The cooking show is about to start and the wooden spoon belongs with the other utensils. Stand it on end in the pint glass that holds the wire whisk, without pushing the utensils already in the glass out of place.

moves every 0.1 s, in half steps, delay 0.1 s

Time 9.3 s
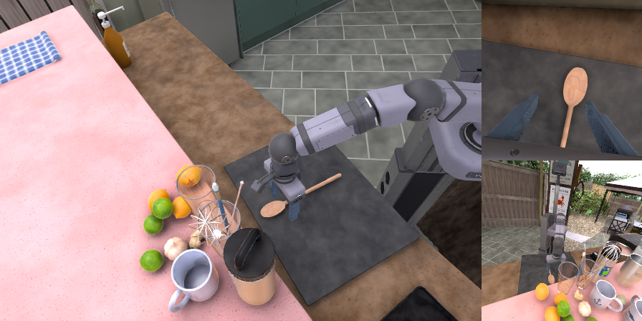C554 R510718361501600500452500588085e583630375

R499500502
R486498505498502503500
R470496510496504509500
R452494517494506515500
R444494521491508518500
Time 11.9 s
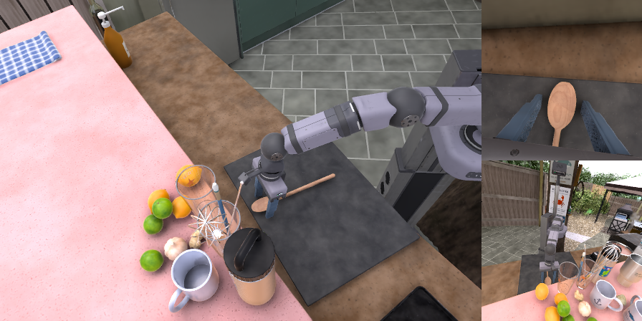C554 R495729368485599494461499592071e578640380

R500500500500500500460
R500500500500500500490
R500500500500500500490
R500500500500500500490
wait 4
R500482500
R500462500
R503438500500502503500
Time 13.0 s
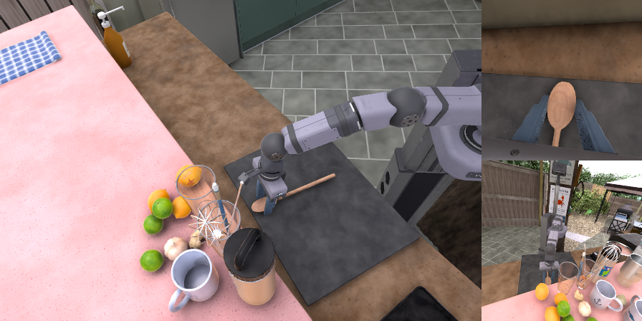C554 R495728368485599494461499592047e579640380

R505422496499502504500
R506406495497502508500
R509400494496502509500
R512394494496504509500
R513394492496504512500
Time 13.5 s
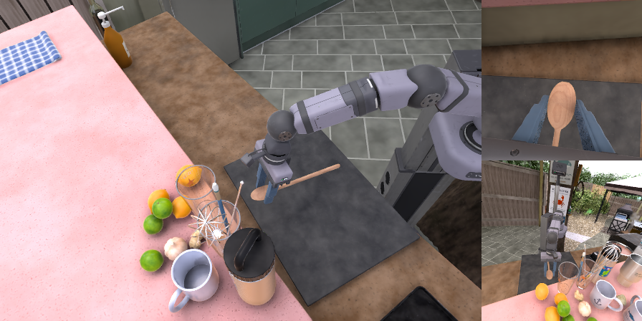C554 R496706367479598493463499593047e585623381

R514396491496504512500
R514396491496504512500
R513396490495504514500
R514396491494504515500
R514396491494504515500
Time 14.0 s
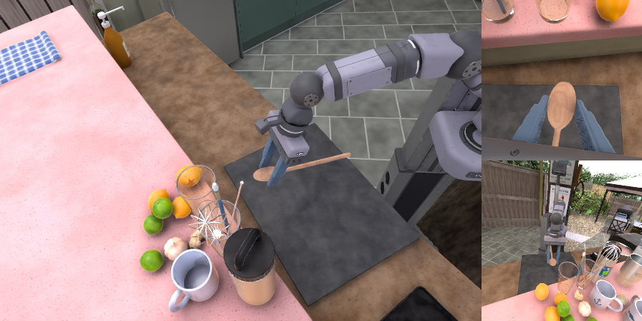C554 R499677364467594490467498594047e598606381

R514396491496504515500
R514396491496504515500
R514396491494504515500
R514394491494504515500
R514394491495506516500
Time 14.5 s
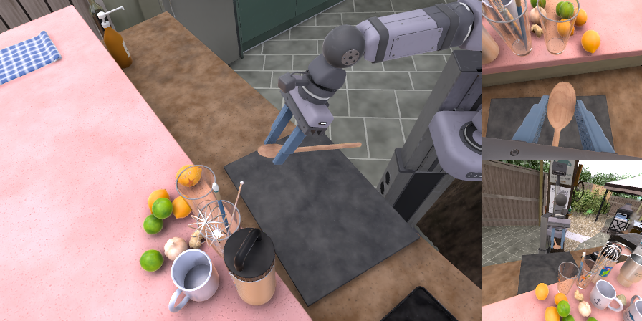C554 R503649362453587487471498596047e612595382

R514396491495506516500
R514396491495504516500
R516394492492504517500
R516396492492504517500
R514408491495504514500
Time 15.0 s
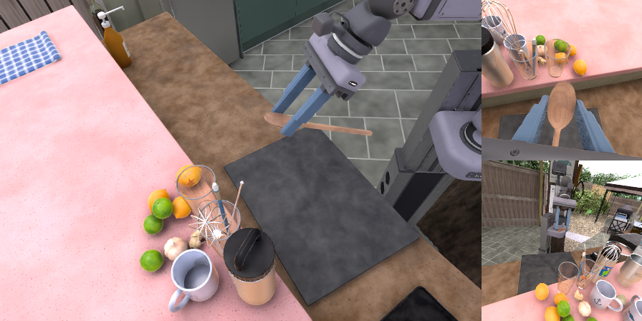C554 R508620359439578486475499597047e621591383

R512422491496504512500
R506444495497502510500
R504464498498502506500
R503480500
hold
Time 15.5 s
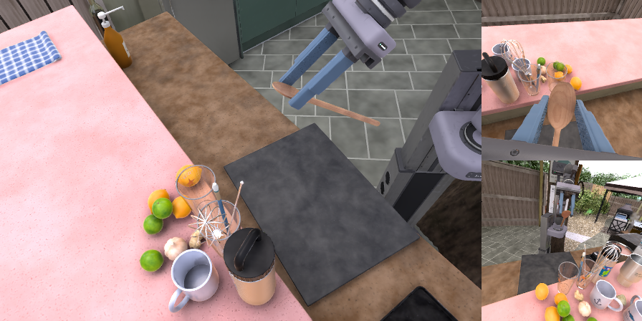C554 R511601358431571485478500598047e624590383

hold
hold
R487494500498498506500
R471488499493498512500
R456480499488498516500
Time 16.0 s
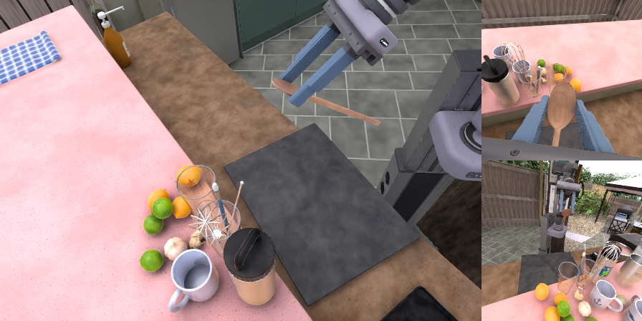C554 R510600358430569484478500598047e624590383

R444472501484496521500
R433466500483496527500
R427464498480496530500
R427462498480494530500
R428462496480494530500
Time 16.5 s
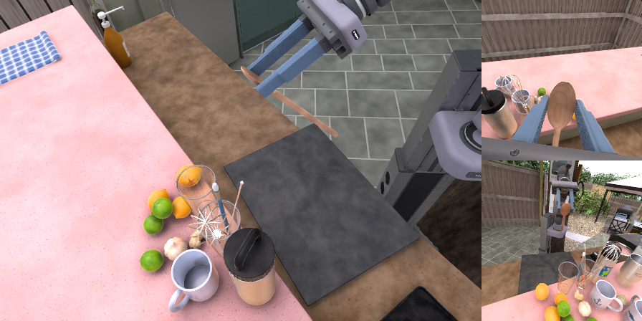C554 R494592357418550473474509596047e620591385

R428460494479496532500
R429460492479496532500
R431462489482496531500
R432462484482496531500
R434462478479494532500
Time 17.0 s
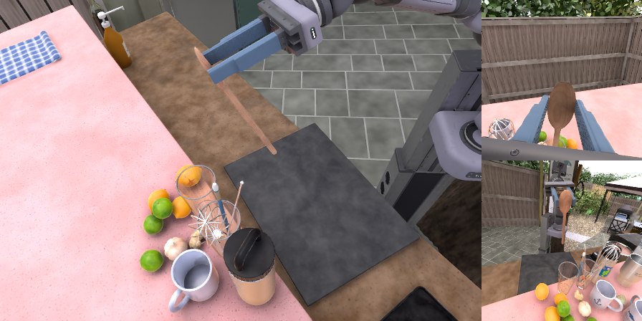C554 R475582356409520463466517592047e610596386

R440466470480494530500
R449474457483496527500
R463480445484498521500
R482488444489498514500
R499496452
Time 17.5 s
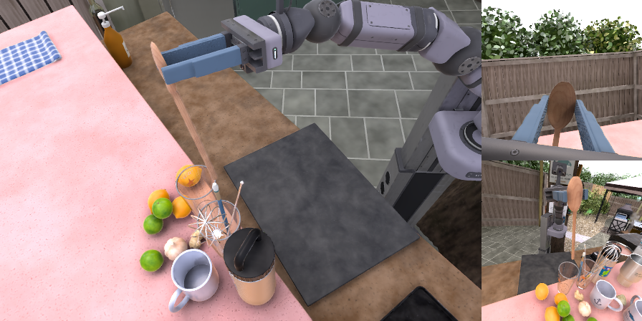C554 R460575347409491458457522588047e595609383

R505500464498498503500
R505502476
R501504488
hold
hold
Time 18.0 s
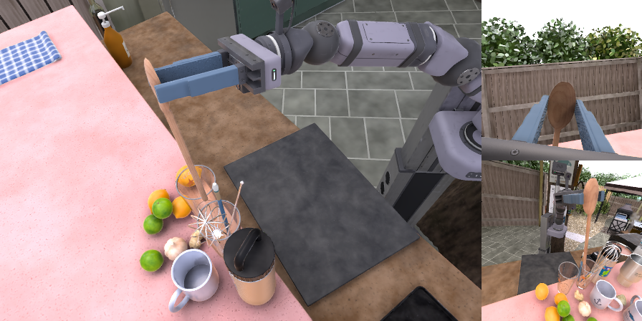C554 R460575338410486458456522587047e595610380

hold
R504510495
R506522489498500499500
R508534486500498497500
R510546483
R506552485501498496500
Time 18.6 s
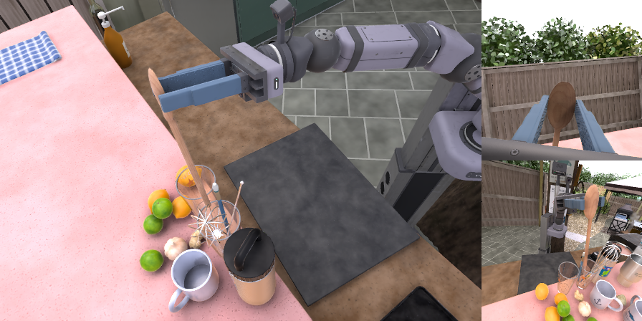C554 R461579336410487457456523587047e597607379

R502556487501498496500
R501556488501498496500
R502556491501498496500
R502554491501498496500
R502554491501498496500
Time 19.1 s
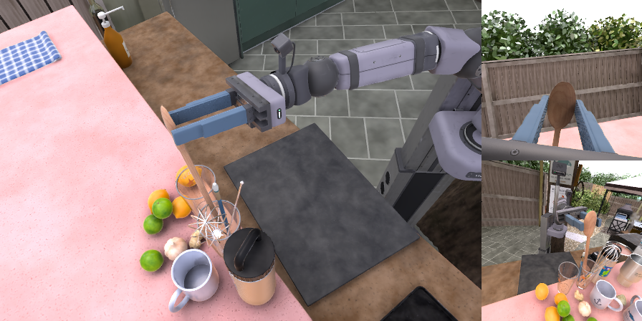C554 R462594333411491456455524586047e600605379

R502556491501500496500
R502556491501500496500
R502550491501498496500
R502542494
R501532496
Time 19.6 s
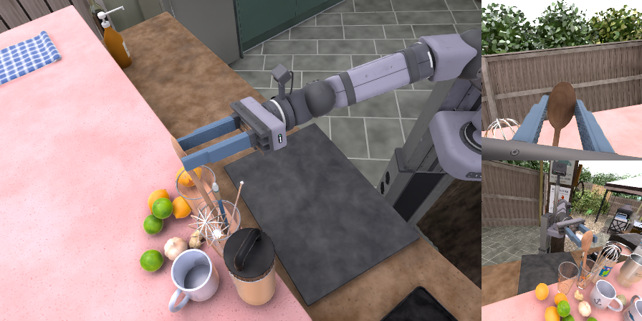C554 R462608331411495455455526585047e599605378

R501524498500500497500
R501514498
R500508500
R500504500
R500502500
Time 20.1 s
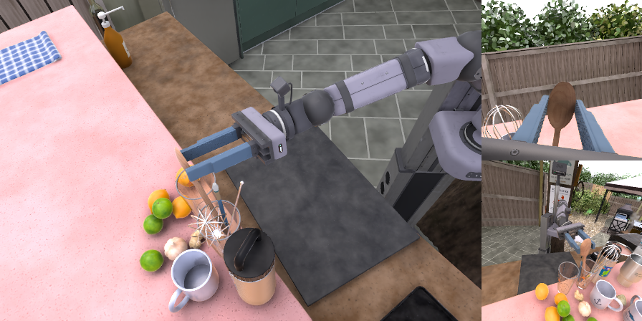C554 R462614330411496454455527585047e599606378

hold
hold
R500500500500500500513
hold
hold
hold
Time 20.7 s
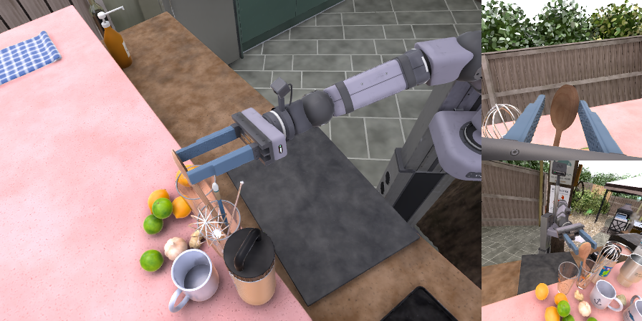C554 R462615330411496454455527585060e599606378

R505500504
R514500508
R528500516
R545502523
R557498530
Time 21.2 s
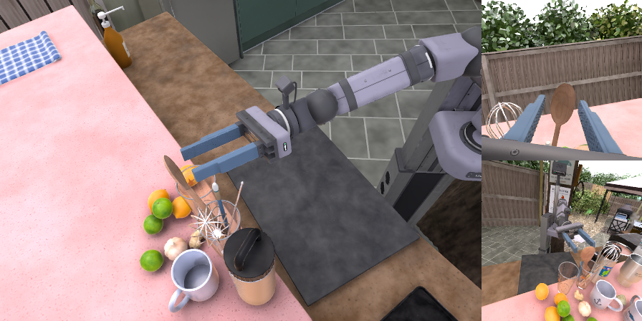C554 R465615332411496454455527585060e602603379

R568492536
R575484540500500500530
R575476540
R565474533
R548478526
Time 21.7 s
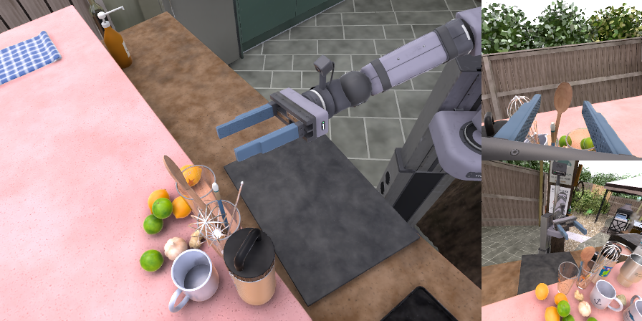C554 R484612341411496454455527585089e619592384

R528488516
R512496507
R502498501
hold
hold
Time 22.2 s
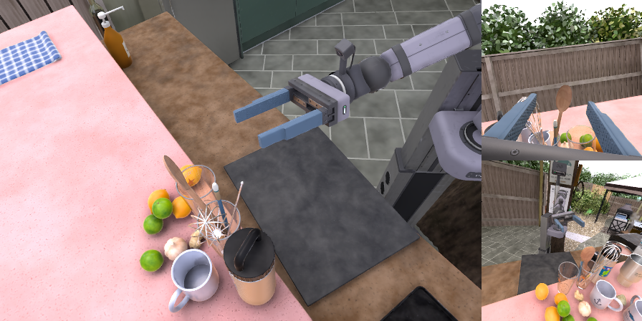C554 R491609345411496454455527585090e626588386

hold
hold
hold
hold
hold
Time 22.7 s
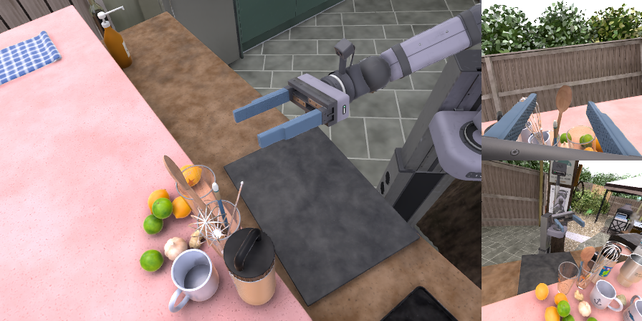C554 R491608345411496454455527585090e626588386

hold
hold
hold
hold
hold
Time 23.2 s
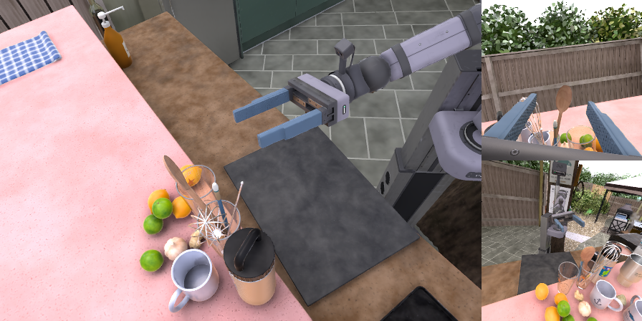C554 R491608345411496454455527585090e626588386

done
